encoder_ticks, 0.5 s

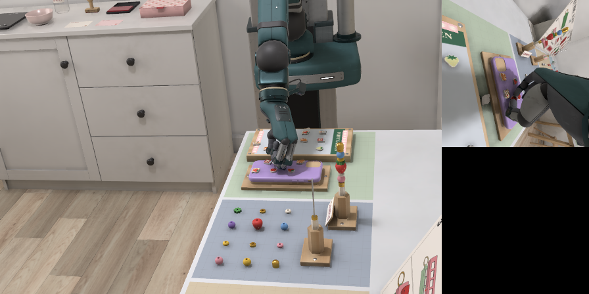R joints 2 31 97 15 -32, 683 -23 29, 7 -32 -94, 91 40 -7, 4, tips 18 33 107, 18 59 108, 6 44 68. Torso joints 472. Camera 1908 85 733, -87 -16 -46, -11 99 -12
2066,2403,3147,2216,1683,4,18,33,107,18,59,108,6,44,68,472

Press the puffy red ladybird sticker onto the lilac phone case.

2067,2403,3148,2216,1683,9,18,29,107,17,64,108,6,43,72,472
